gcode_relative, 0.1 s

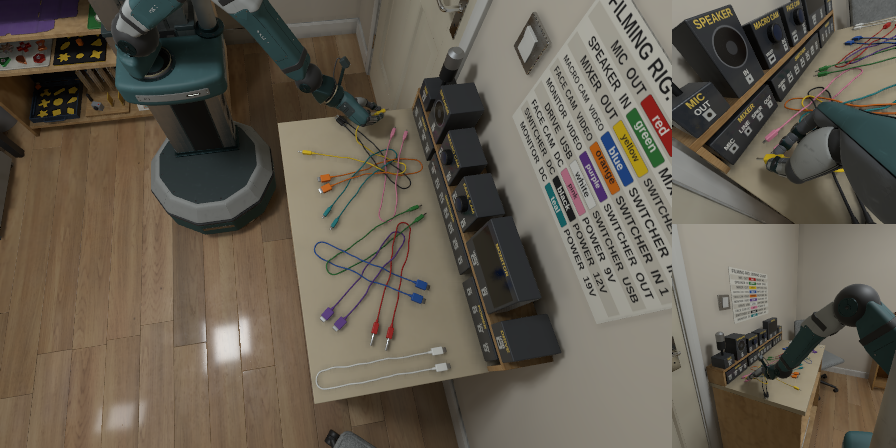R 291 638 61, -31 79 -53, 95 24 -20, 0, tips 18 38 124, 18 58 125, 7 45 63. Base. Camera 998 357 996, -37 10 -92, 17 99 4

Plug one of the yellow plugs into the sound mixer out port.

G91 G1 X25.1 Y8.4 Z0.2 A-2.0 B5.7 C-5.3 S0.0
